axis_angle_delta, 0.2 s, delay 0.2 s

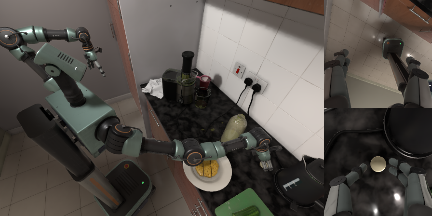R 558 -766 937, 20 -40 -90, -78 -62 10, 50, tips 0 -34 146, 12 33 147, -12 33 147. L 314 325 1197, 0 0 -100, 0 -100 0, 126, tips 0 75 145, 12 -74 147, -12 -74 147. Camera -54 -614 1770, 49 47 -73, 66 -75 -4

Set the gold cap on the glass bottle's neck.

right position: 0.4 -0.8 -1.8; rotation: -0.89 -0.45 0.05 0.2; gripper: 3.6; thumb: 0.0 0.8 0.0; index: 0.0 -0.7 0.0; middle: 0.0 -0.8 0.0
left position: 0.0 0.0 0.0; rotation: -0.70 -0.71 0.00 0.1
